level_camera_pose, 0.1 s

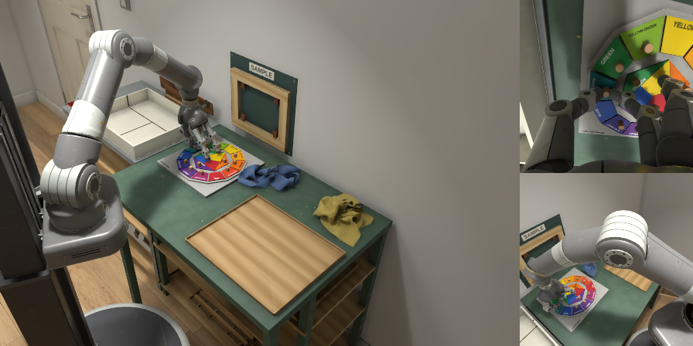R -242 961 1478, 2 100 -1, 78 -2 -62, 8, tips 0 -17 175, 30 95 176, 0 14 177, -30 94 176. Camera 1009, 1 60 80, 100 -2 0
R439740620502600499578498438008t500500500i500500500m500500500r500500500

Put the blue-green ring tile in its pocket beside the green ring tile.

R440739620502600499578497438000t500509497m500485494
